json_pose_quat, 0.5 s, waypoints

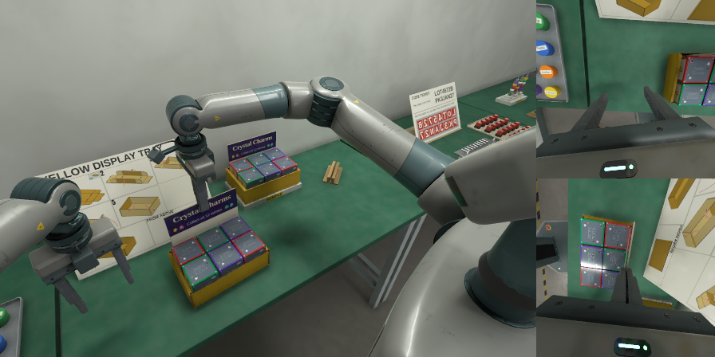R 632 25 984, 0 0 -100, 99 -17 0, 2. L 590 304 947, 0 0 -100, -2 -100 0, 84. Base. Camera 114 292 1503, 56 -56 -61, -70 -71 0
{"right": {"position": [0.632, 0.025, 0.984], "rotation": [0.001, 0.763, 0.646, -0.002], "gripper": 0.002}, "left": {"position": [0.590, 0.304, 0.947], "rotation": [0.002, 1.000, -0.008, 0.001], "gripper": 0.084}, "base": [0.000, 0.000, 0.000]}

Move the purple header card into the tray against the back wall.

{"right": {"position": [0.631, 0.025, 0.950], "rotation": [0.001, 0.763, 0.646, -0.001], "gripper": 0.000}}
